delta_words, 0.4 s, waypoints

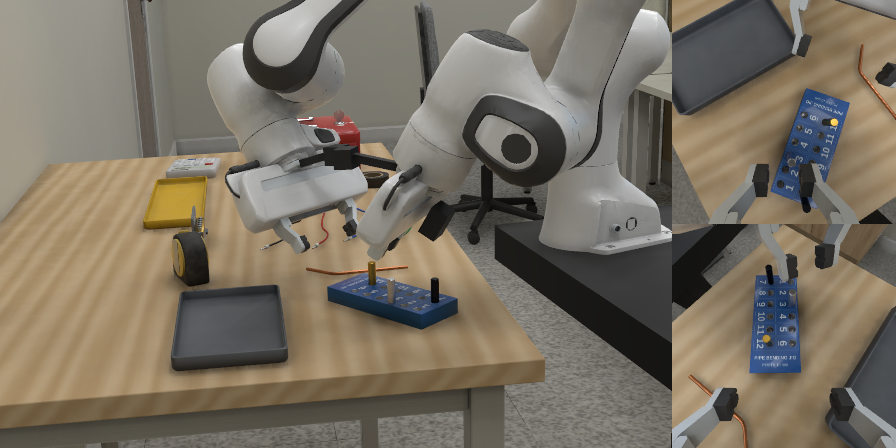R -30 373 1251, 45 77 -46, -71 0 -70, 80. L 43 356 1147, -45 87 21, 43 0 91, 26. Camera 454, -1 28 96, 100 5 0

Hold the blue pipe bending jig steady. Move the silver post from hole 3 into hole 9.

R right 22 down 29 near 5 tipaway 0 L right 12 down 26 away 4 ccw 1
